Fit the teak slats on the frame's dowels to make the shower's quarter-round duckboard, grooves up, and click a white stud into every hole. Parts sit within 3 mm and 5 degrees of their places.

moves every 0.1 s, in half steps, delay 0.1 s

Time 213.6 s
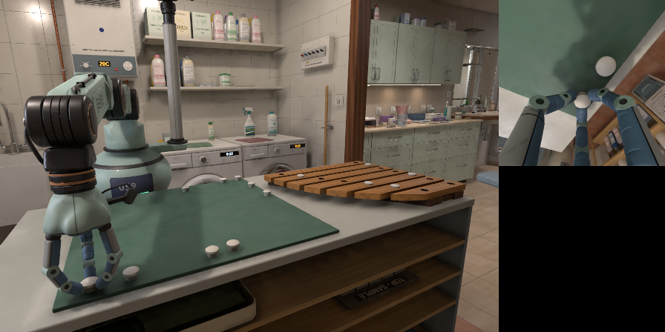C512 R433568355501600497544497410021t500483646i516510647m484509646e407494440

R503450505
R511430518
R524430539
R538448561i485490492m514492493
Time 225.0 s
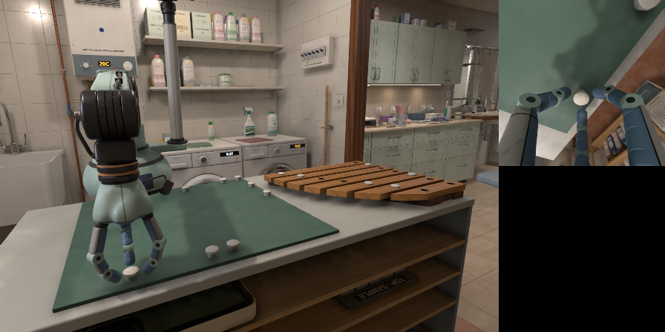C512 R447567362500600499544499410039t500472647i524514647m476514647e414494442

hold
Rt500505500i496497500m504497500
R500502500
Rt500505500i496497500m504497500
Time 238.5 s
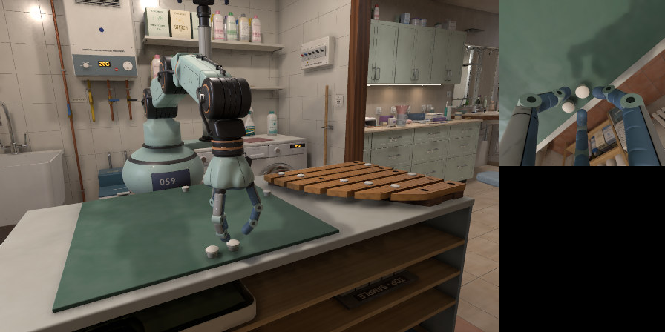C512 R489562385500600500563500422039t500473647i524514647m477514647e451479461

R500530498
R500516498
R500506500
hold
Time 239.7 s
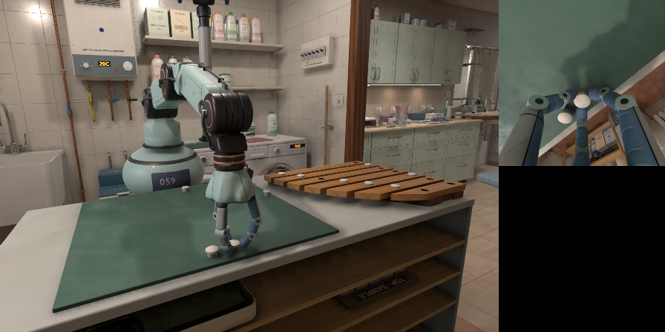C512 R489568385500600500563500422023t500482647i517510647m483510648e452484460

Rt500507496i492495495m509494495
Rt500513493i485491491m516490490
Rt500516492i480489489m520488488
hold
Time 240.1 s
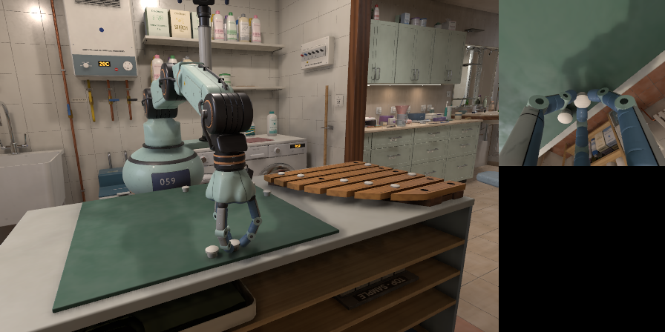C512 R489568385500600500563500422020t500483646i516509646m484510647e452484460

Rt500511495i487493494m514492493
hold
hold
R500478500
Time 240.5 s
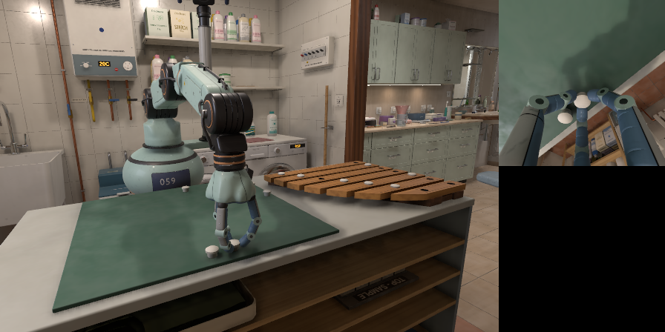C512 R489568385500600500563500422020t500483646i516509646m484510647e452484460

R501454504
R510436516500502500500
R521432532
R537446555500504500500
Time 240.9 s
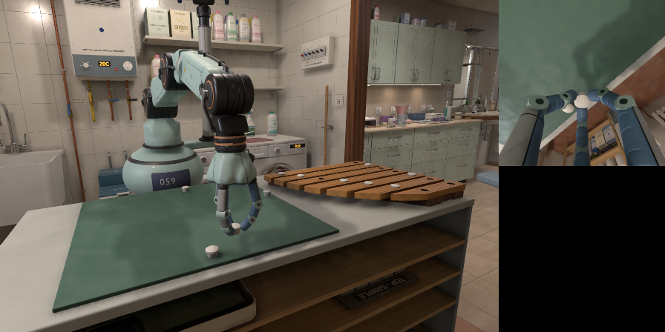C512 R492556388500600500562500422020t500483646i516509646m484510647e453472463

R552472574500506500500
R559490585502506500500
R557498585502504500500m514491492
R558500587500506500500
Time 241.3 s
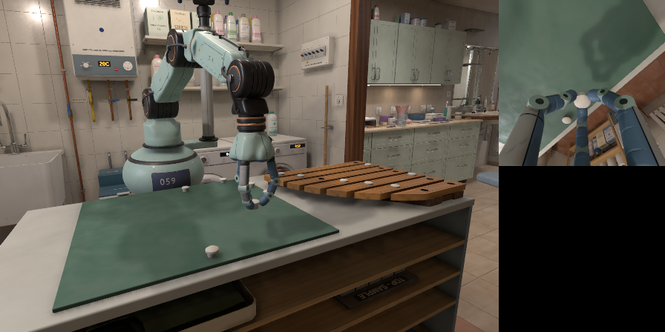C512 R503552405500600500559500419020t500483646i516509646m484510647e458458472

R559500585500506500500i487494493
R559500585502506500500
R560500587502506498500
R560500587502506498500
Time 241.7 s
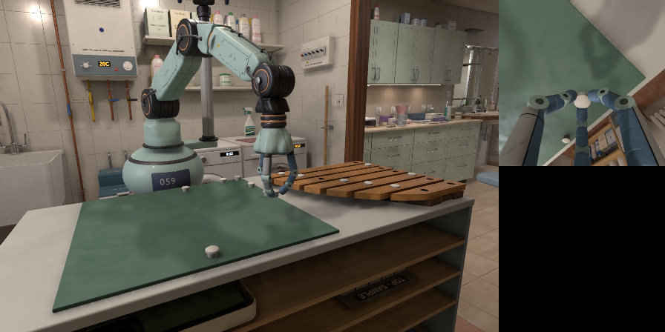C512 R516552424500600500555500417020t500483646i516510646m484510647e464450482

R558498587500506500500i487493494
R558500587500504500500
R559500585500504500500
R560500587502506500500
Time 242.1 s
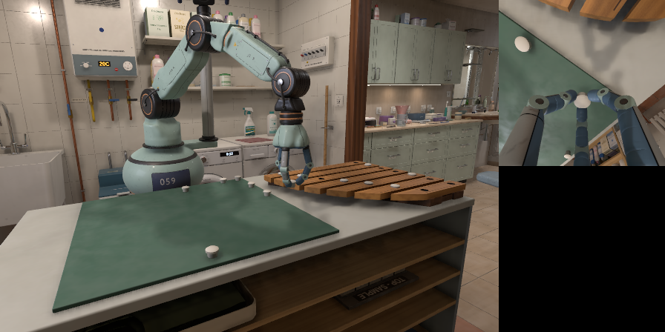C512 R529552443499600499552500415020t500483646i516510646m484510647e470446491

R559500585502506498500
R559500585500506498500
R559500585500506500500
R558502587502506500500
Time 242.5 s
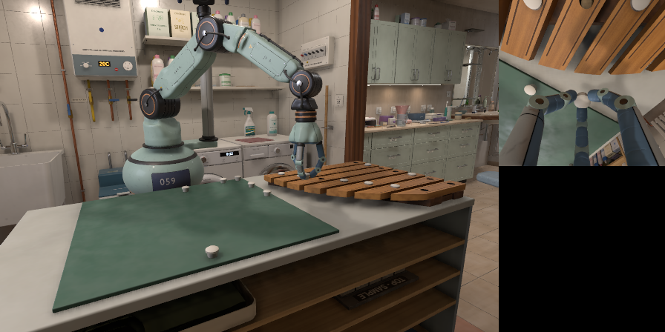C512 R540552459500600499548500412020t500483646i516510646m484510647e475446498

R557504585502506498500
R557508585500506498500
R553512580500504500500
R546516566500504500500
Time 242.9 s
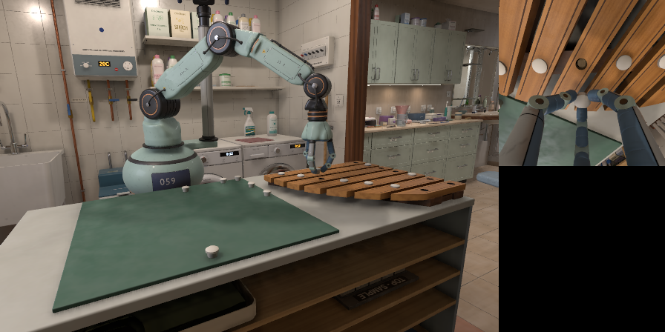C512 R553553477500600500544500410020t500483646i516510646m484510647e482447506

R533514546
R515508521
hold
hold
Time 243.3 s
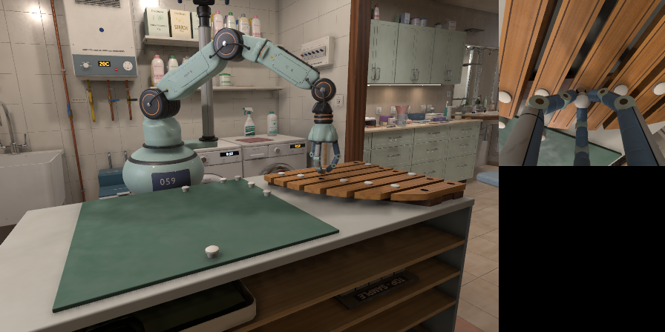C512 R558555485500600499543500410020t500483646i516510646m484510647e486451511

hold
hold
R498514500
R496526501
R496526499
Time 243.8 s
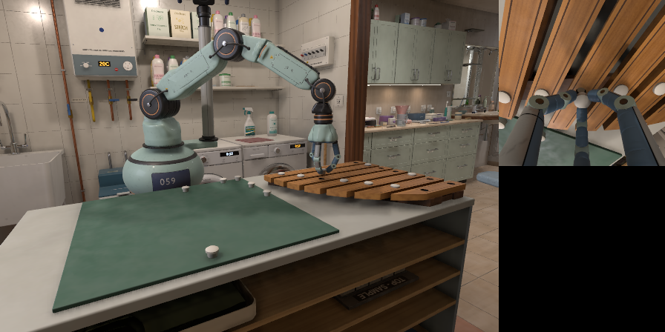C512 R558557485500600500543500410020t500483646i516510646m484510647e486451511

R498518500
R498510500
R500504500
hold
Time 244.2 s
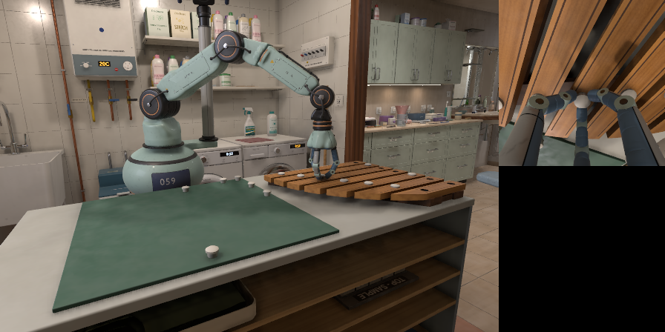C512 R557561485500600500543500410020t500483646i516510646m484509647e487453511

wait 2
Rt500505498i493496497m507496497
Rt500501500i499500500m501500500
Rt500498500i502501500m498501500
Rt500496500i503502500m497502500
Rt500493500i504502500m495502500
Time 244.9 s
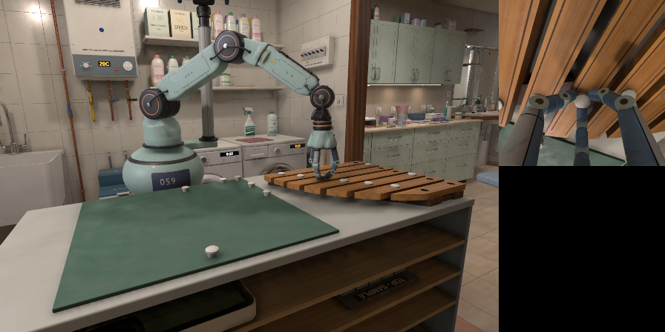C512 R558561485500600500543500410023t500482647i517510647m483510647e487453511

Rt500493500i504502500m495502500
Rt500494500m495502500
Rt500499500i503501500m496502500
hold
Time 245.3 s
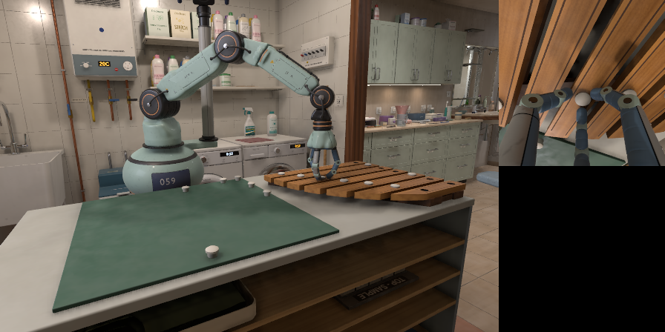C512 R558561486500600500543500410034t500474647i521512646m478512646e487453511

Ri502501500
R500492498t500501500
R501478496m500501501
R506476487494500497500i499500500m502499500
